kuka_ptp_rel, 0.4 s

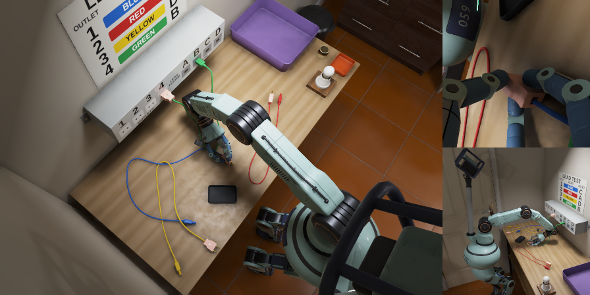R joints 27 65 63 10 104 3, 348 -173 804, -71 51 -49, 40 -29 -87, 18, tips 0 -17 147, 15 7 147, -15 8 148. Torso joints 242. Base. Camera 267 280 1978, 9 -38 -92, -94 -33 4

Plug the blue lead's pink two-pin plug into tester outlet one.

PTP_REL {A1 0.00, A2 0.02, A3 -0.05, A4 0.00, A5 0.03, A6 0.01}
GRIP(0.8)
SET_thumb({thumb_x 0.0, thumb_y 6.4, thumb_z -3.7})
SET_index({index_x -7.6, index_y -4.4, index_z -6.0})
SET_middle({middle_x 7.9, middle_y -4.8, middle_z -5.6})
